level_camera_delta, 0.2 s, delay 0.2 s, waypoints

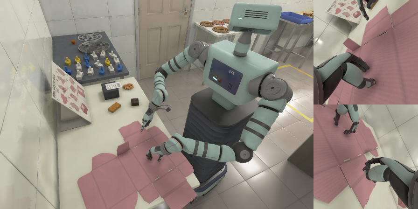R -27 804 714, -13 98 12, -65 0 -76, 0, tips 27 65 79, 24 92 102, 4 34 54. L 29 855 513, -4 99 -10, 96 1 -27, 29, tips 12 -18 105, 17 -60 106, 4 -61 105. Base. Camera 871, 3 67 74, 100 -5 0

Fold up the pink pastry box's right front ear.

R542518575507500503500t501501501i500500500m500500501 L501512499500500499507t503501500i501491501m500500499 B500500500
